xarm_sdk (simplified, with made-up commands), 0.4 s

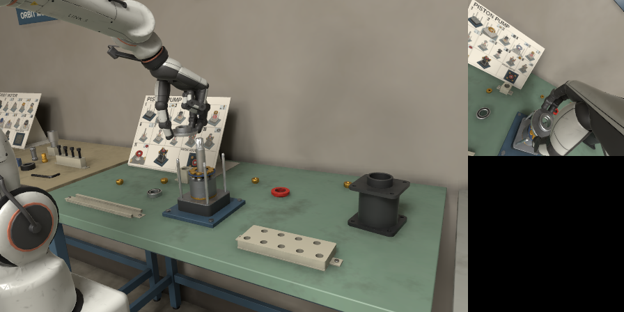R 548 24 237, 1 1 -100, 98 -19 1, 68, tips 21 21 177, 34 110 178, 9 112 178, -14 60 80, -31 59 72. Base. Camera -209 -585 432, 82 49 -28, 50 -86 -5
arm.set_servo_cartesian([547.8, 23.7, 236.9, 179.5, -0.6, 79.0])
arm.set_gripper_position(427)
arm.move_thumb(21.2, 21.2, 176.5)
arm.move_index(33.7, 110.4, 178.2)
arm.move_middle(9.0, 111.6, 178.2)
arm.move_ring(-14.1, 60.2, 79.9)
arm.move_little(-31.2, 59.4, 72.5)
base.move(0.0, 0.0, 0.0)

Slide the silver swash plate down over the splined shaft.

arm.set_servo_cartesian([557.7, -14.4, 236.8, 179.0, -0.1, 78.7])
arm.set_gripper_position(337)
arm.move_thumb(21.9, 37.0, 174.6)
arm.move_index(32.7, 101.9, 177.2)
arm.move_middle(8.9, 103.0, 175.9)
arm.move_ring(-14.2, 60.5, 79.5)
arm.move_little(-30.7, 59.4, 72.5)
base.move(0.1, -0.1, 0.0)
